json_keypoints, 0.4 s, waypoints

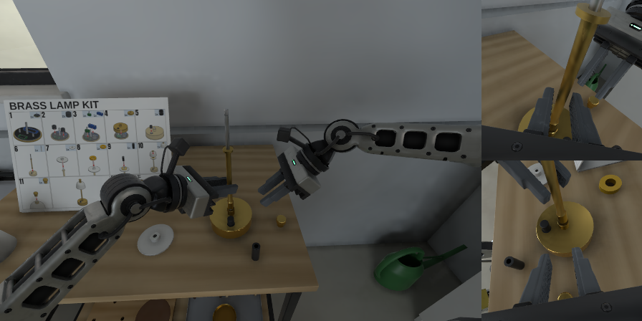R 405 -229 899, 24 63 -74, 94 -35 1, 27. L 441 -150 931, 23 -88 -42, -97 -26 0, 22. Base. Head -24 36. Camera 120 -36 1249, 74 -33 -59, -41 -91 0
{"right": {"points": [375.8, -305.0, 987.2, 382.9, -220.9, 898.8, 426.8, -237.2, 899.2]}, "left": {"points": [413.2, -44.3, 981.2, 420.9, -155.0, 930.8, 461.2, -144.3, 930.8]}, "base": [0.0, 0.0, 0.000], "head": [-0.426, 0.630]}

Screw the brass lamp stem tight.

{"right": {"points": [401.0, -292.1, 1087.6, 377.9, -229.9, 984.9, 424.7, -229.3, 985.4]}, "left": {"points": [404.5, -14.8, 949.4, 415.3, -118.6, 888.0, 446.5, -110.3, 887.9]}}
